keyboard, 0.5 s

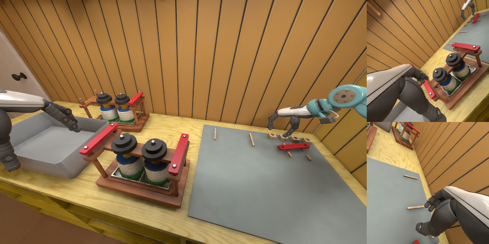R 416 344 411, -1 100 0, -51 0 86, 43, tips 16 18 124, 21 76 126, 4 76 126. L -281 183 180, 0 100 1, -32 1 -95, 94, tips 15 8 124, 21 -101 126, 4 -101 126. Base. Head -8 36. Camera 486, 0 59 81, 100 0 0

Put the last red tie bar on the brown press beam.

R> d103 f54 w9 e19
